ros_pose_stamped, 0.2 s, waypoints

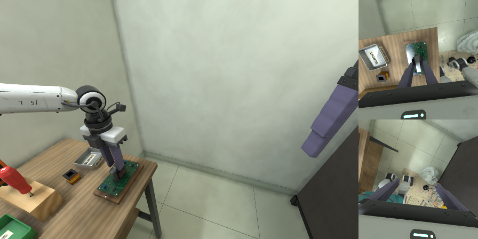R 337 -285 1157, 0 0 -100, 0 -100 0, 128. L 478 250 916, 0 0 -100, -28 -96 0, 32. Base. Camera 159 4 1323, 84 4 -54, 4 -100 0
right_pose: {position: {x: 0.3368, y: -0.2851, z: 1.1567}, orientation: {x: 1.000, y: -0.001, z: 0.001, w: 0.000}}
right_gripper: {position: 0.1280}
left_pose: {position: {x: 0.4776, y: 0.2502, z: 0.9158}, orientation: {x: -0.990, y: 0.140, z: -0.001, w: 0.001}}
left_gripper: {position: 0.0323}
base: {forward: 0.0000, left: 0.0000, turn_left: 0.000}

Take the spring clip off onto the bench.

right_pose: {position: {x: 0.3368, y: -0.2850, z: 1.1566}, orientation: {x: 1.000, y: -0.001, z: 0.000, w: 0.000}}
left_pose: {position: {x: 0.4777, y: 0.2504, z: 0.9158}, orientation: {x: -0.990, y: 0.140, z: -0.001, w: 0.001}}
left_gripper: {position: 0.0003}
base: {forward: -0.0001, left: 0.0000, turn_left: 0.000}
